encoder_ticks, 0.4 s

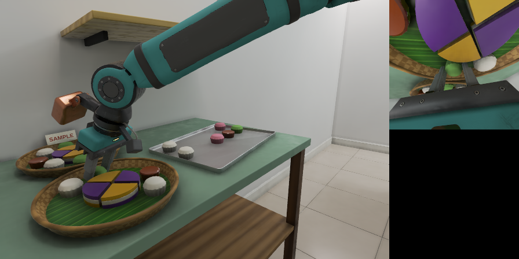R joints -44 14 99 -10 40 20, 664 544 25, 40 23 -89, -50 86 0, 39. Camera 144 637 241, 78 -57 -25, -60 -80 -4
1550,2208,3180,1937,2503,2272,39

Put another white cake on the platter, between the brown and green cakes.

1549,2205,3179,1937,2508,2271,54
